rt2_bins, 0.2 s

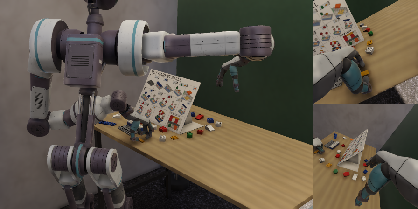R 424 -593 272, -10 8 -99, 78 63 -3, 119, tips 21 -14 152, 30 130 154, 6 130 155. L 265 -170 7, -14 -6 -99, -75 65 6, 23, tips 24 -28 133, 25 -91 136, 8 -54 92. Base. Camera -1552 -538 826, 94 15 -32, 16 -99 0

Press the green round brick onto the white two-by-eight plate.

0 128 128 128 128 128 128 0 128 128 128 128 128 128 128 128 128 129 115 148 128 128 123 204 128 128 128 128 130 127 128 128 128 128 128 128
